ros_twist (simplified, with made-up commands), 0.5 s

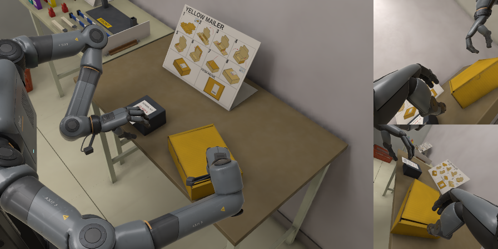R 621 -207 954, 7 19 -98, 27 94 21, 34, tips 17 22 124, 26 72 124, 6 72 124, -15 72 121. L 438 25 956, 68 5 -73, -73 -6 -68, 50, tips 17 -14 124, 27 -80 125, 6 -80 125, -16 -80 121. Base. Camera 358 -810 1833, 20 67 -72, 96 -29 0

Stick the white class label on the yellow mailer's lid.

right_twist: {linear: {x: 0.000, y: 0.000, z: 0.000}, angular: {x: 0.00, y: 0.00, z: 0.00}}
right_gripper: {position: 0.034}
right_thumb: {thumb_x: 0.000, thumb_y: 0.000, thumb_z: 0.000}
right_index: {index_x: 0.000, index_y: 0.000, index_z: 0.000}
right_middle: {middle_x: 0.000, middle_y: 0.000, middle_z: 0.000}
right_ring: {ring_x: 0.000, ring_y: 0.000, ring_z: 0.000}
left_twist: {linear: {x: 0.000, y: 0.000, z: 0.000}, angular: {x: 0.00, y: 0.00, z: 0.00}}
left_gripper: {position: 0.050}
left_thumb: {thumb_x: 0.000, thumb_y: 0.000, thumb_z: 0.000}
left_index: {index_x: 0.000, index_y: 0.000, index_z: 0.000}
left_middle: {middle_x: 0.000, middle_y: 0.000, middle_z: 0.000}
left_ring: {ring_x: 0.000, ring_y: 0.000, ring_z: 0.000}
cmd_vel: {linear: {x: -0.044, y: 0.000}, angular: {z: 0.006}}
